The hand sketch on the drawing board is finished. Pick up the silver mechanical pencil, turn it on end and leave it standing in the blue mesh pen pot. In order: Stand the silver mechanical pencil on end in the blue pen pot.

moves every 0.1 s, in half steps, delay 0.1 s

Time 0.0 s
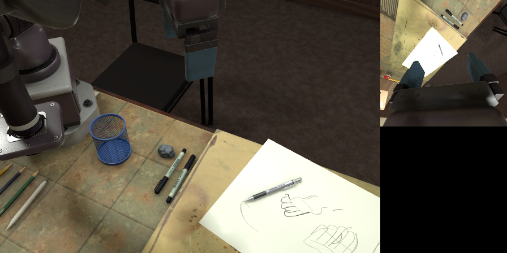C548 R494577354500600499469501595094e432528398

hold
R510510498
R527526496
R543548495500498500500
R556570492500496500500
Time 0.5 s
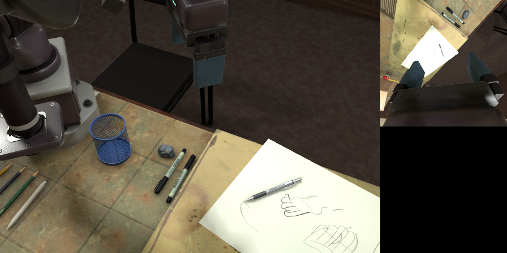C548 R498581354500600499469501595094e434529396

R559584490500496500500
R556590491500496500500
R553592493500496500500
R548594493501496498500
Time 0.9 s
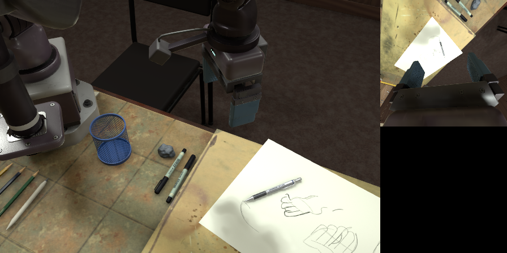C548 R512603352499600500465500594094e449541390

R545596491
R542598492498498499500
R537600494498496499500
R532602494
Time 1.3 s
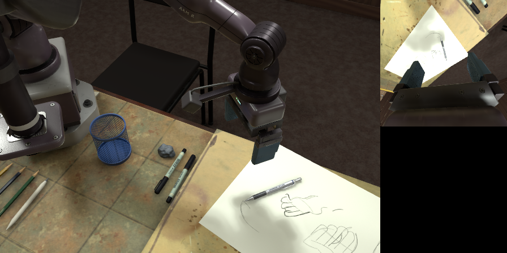C548 R520622350500600500464500593094e456551387

R527602496500496500500
R521604497500496500500
R514590498
R507568499501498498500
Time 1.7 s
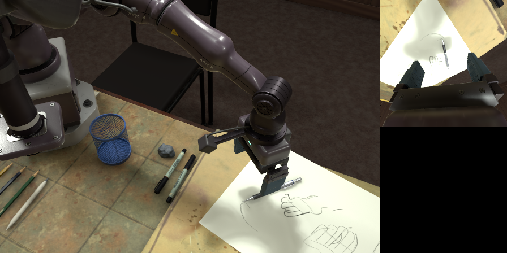C548 R525645349499600500461499592094e464567383

R503542499
R501518498
hold
R500500500
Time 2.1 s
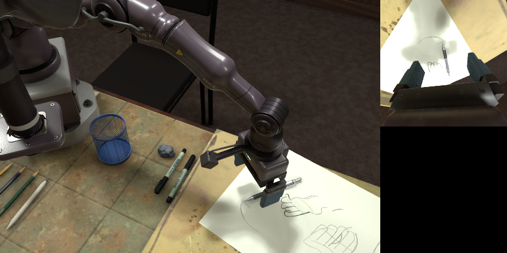C548 R526653349500600501461500592094e466573382

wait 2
R500518500498500499460
R502540501497500501460
R502556501499500502460
R501562503500500500474
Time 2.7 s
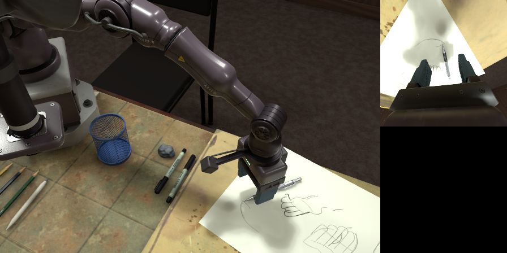C548 R526658349500600499461500592049e467576382

R501552503
R502536501
R500522500
R500516500
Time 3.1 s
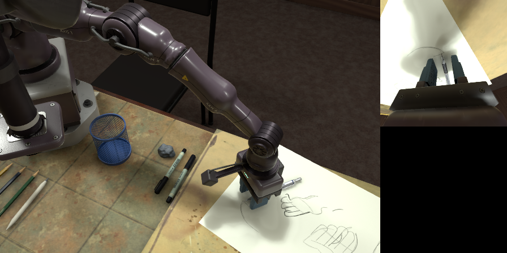C548 R527669350500600500461500592034e468584382

hold
hold
hold
R500500500500500500466
hold
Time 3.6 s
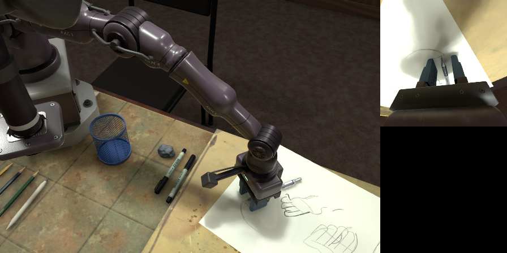C548 R527670350500600500461500592034e469586381

hold
hold
hold
hold
R496488500
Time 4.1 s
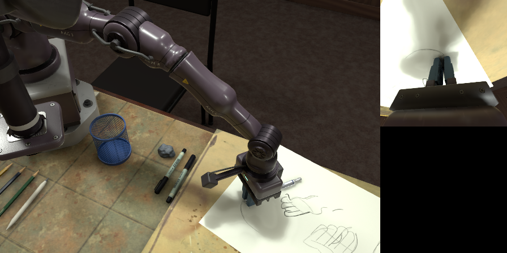C548 R527670350500600500461500592008e469586381

R490468502499500502500
R477442506497500510500
R458422512493498523500
R442414517489498530500
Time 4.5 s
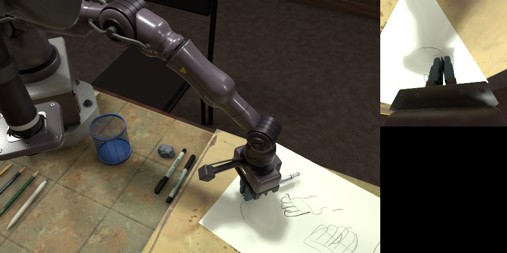C548 R524663350497600498460500592008e468578383

R429416520490498533500
R422422521489496535500
R416428524489496535500
R412432527490498533500
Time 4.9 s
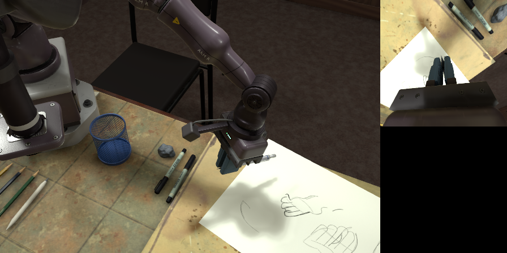C548 R509645354474596490458498591008e465561391

R410438526490498533500
R408442527490496533500
R404446530489498530500
R401450530489498530500
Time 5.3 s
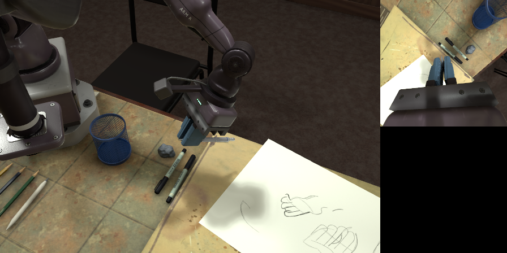C548 R490631360453586482457495590008e458547400

R400452530490498533500
R400456530489498535500
R401460530488496537500
R404466530488496537500
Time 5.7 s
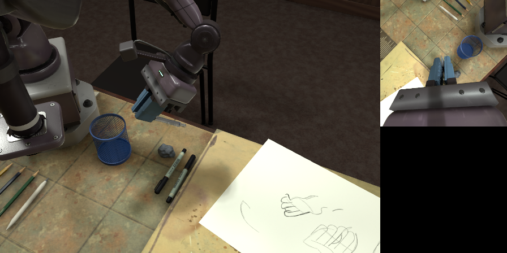C548 R468621367434571474457493590008e450537408

R409472528488498537500
R420480524488498537500
R431486521486496536500
R444496517488496532500
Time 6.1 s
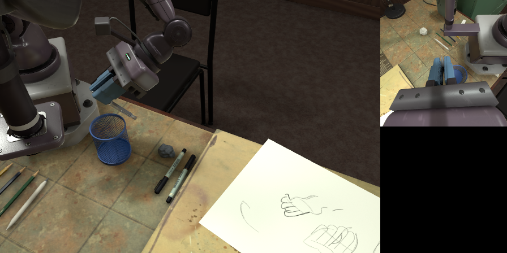C548 R448615373419548467456489589008e445533413

R461508511493498523500
R476512508495500513500
R489510503
hold
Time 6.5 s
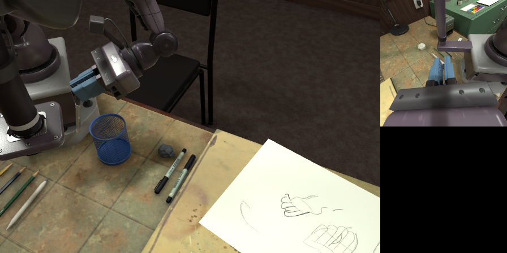C548 R439615376413531462457487589008e449536415

hold
hold
hold
hold
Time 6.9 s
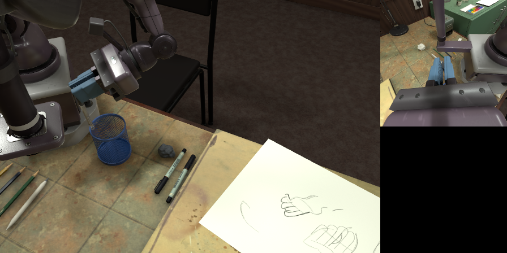C548 R438616376412531463457487589008e449536415

hold
hold
R507498508499500497500
R511498514497500492500
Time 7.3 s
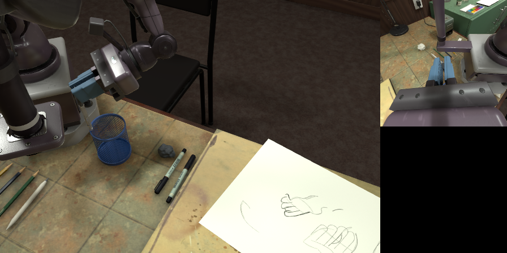C548 R438616376412531463457487589008e449536415

R504516518495502484500
R497538519493502478500
R493560514494500481500
R492574507496500487500
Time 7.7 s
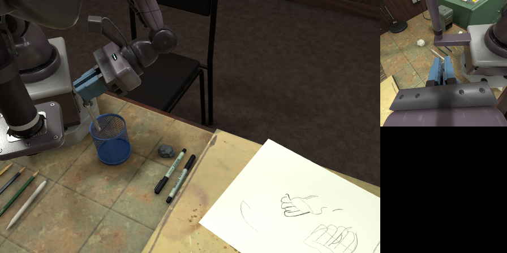C548 R439620380416539462457495590008e448535417

R494574504
R497564501
R500548500499500497500
R500532500
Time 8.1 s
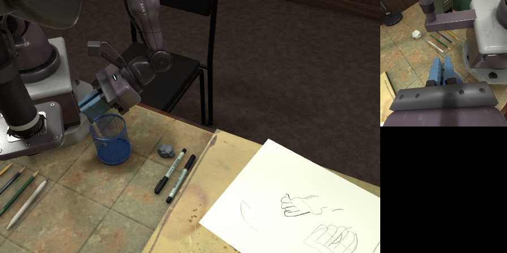C548 R438635381418542461457499590008e458544418

R500518500
R500512500
hold
hold
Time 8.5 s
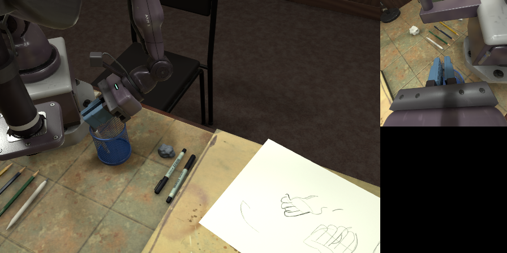C548 R438641381419543461457500590008e461548418

hold
R500500500500500500536
hold
hold
hold
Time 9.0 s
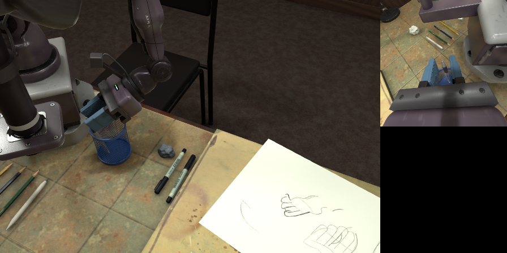C548 R438641381419543461457500590038e461548418

R508494502
R519484507
R528470515
R537452519
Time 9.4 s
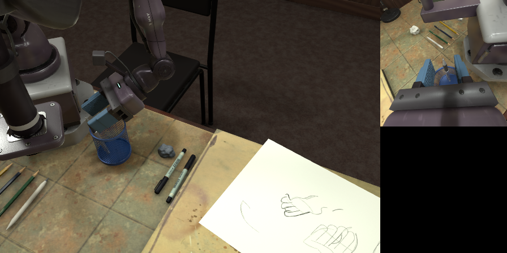C548 R440639382419543461457500590044e461547418

R541440521
R537434519502500501500
R528440515
R521452511
